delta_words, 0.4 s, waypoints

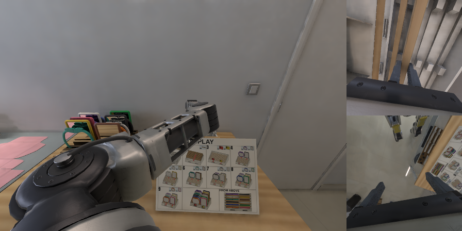R 295 159 -20, 0 100 0, -57 0 82, 110. L 98 425 591, -1 100 0, 1 0 100, 18. Base. Head 55 25. Camera 563, 0 42 91, 100 0 0

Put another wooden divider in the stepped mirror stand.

R right 0 L right 5 down 5 away 2 tipaway 0 close 18 B500500500
